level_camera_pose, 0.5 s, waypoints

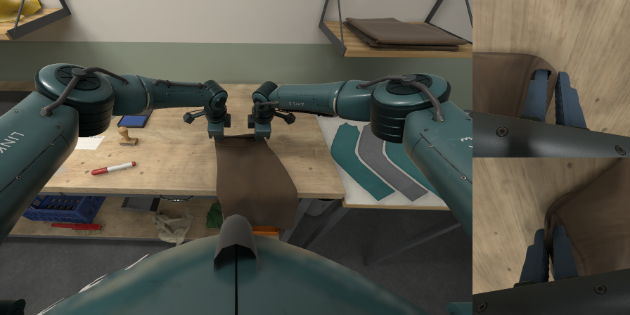R 83 485 523, 1 96 27, 2 27 -96, 7. L -64 481 523, -1 96 27, 1 -27 96, 10. Base. Head 0 49. Camera 1185, 0 75 66, 100 0 0
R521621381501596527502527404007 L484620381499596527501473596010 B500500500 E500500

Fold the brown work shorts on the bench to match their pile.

R521621380501596528502528404006 L484620380499596527501473596006 B497500500 E501500
